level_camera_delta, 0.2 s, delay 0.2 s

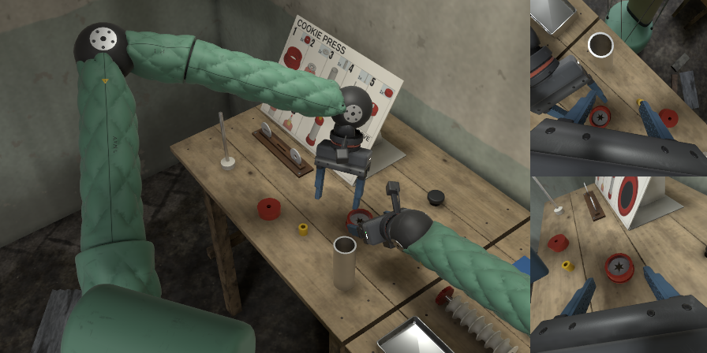R 168 1057 924, -28 65 71, 93 0 37, 84. L 90 960 914, -15 93 -33, -91 1 42, 76. Base. Camera 1117, -5 69 72, 100 7 0

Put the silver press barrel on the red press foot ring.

R500500500 L492485427525519486500 B500500500
